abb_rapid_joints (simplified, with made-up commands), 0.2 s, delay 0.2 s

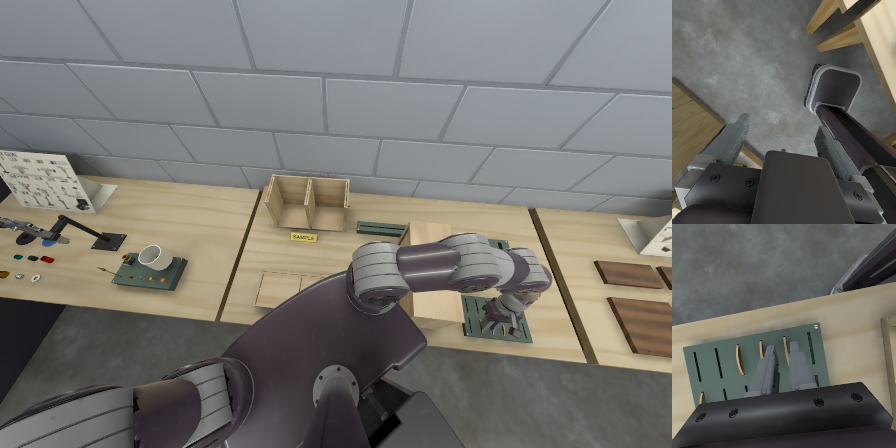R joints 122 77 27 44 -32 40 -55, -250 -544 845, -26 22 -94, 65 76 0, 18. L joints 81 8 36 118 0 18 -81, 103 462 1080, 0 0 -100, 1 -100 0, 94. Torso joints 879. Base. Head -34 60. Camera -7 -39 1737, 41 -28 -87, -57 -82 0
T_ROB_R: MoveAbsJ [121.9,76.8,27.2,43.6,-31.7,39.6,-55.4], v10, fine, tool0;
T_ROB_R: g_MoveTo 18.5;
T_ROB_L: MoveAbsJ [80.9,8.4,35.6,117.6,0.3,18.3,-80.8], v10, fine, tool0;
T_ROB_L: g_MoveTo 94.0;
Set_torso [878.6];
Set_base [0.0,0.0,0.0];
Set_head [-34.4,60.1];

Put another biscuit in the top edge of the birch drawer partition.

T_ROB_R: MoveAbsJ [121.6,80.3,25.8,41.4,-31.3,40.1,-55.6], v80, fine, tool0;
Set_base [0.1,-0.1,0.0];
